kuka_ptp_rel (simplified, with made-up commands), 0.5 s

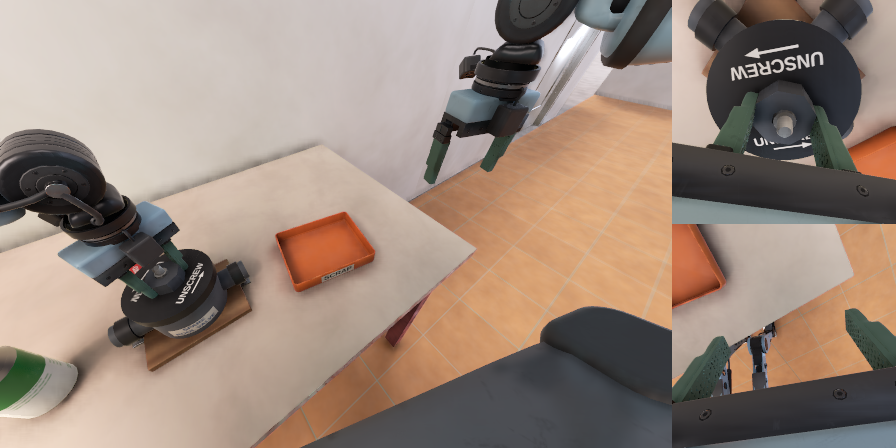R joints 2 129 39 106 123 -84 37, 468 -337 249, 0 0 -100, 0 -100 0, 110. L joints 137 42 -103 108 -80 84 -70, 496 191 125, 0 0 -100, 72 -70 0, 49. Torso joints 340. Base. Camera 213 -25 463, 66 -22 -72, -31 -95 0

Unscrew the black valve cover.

R: PTP_REL {A1 0.05, A2 -0.01, A3 0.01, A4 -0.01, A5 0.01, A6 -0.04, A7 -0.01}
L: PTP_REL {A1 2.16, A2 -0.67, A3 -2.51, A4 -0.54, A5 1.74, A6 -1.12, A7 58.62}
L: GRIP(39.0)
